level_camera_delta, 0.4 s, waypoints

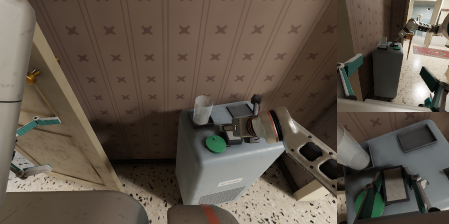R 254 527 424, -5 79 61, 100 0 8, 59. L -331 412 278, 96 11 25, 23 12 -96, 144. Camera 1280, 0 72 70, 100 0 0

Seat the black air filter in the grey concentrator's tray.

R509462511495517502490 L500500500500500500500
